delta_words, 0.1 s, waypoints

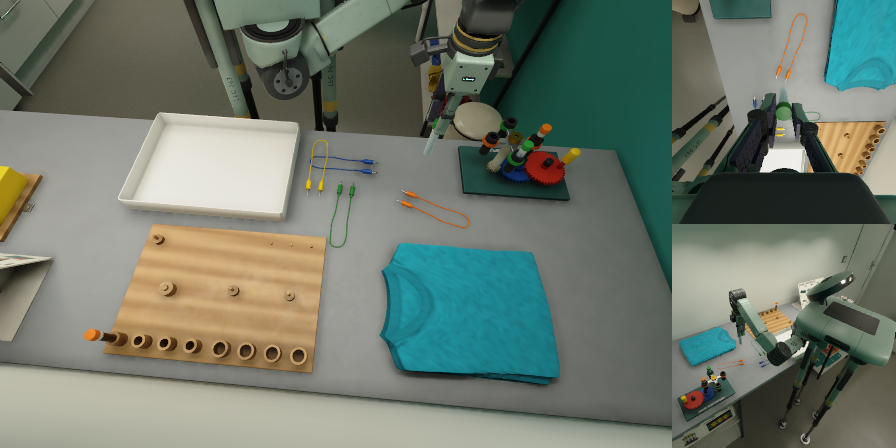R 195 426 423, 0 100 0, -11 0 -99, 19. Base. Camera 720, 0 90 44, 100 0 0

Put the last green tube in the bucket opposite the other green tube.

R right 58 down 1 away 34 ccw 1 close 4 B500499500
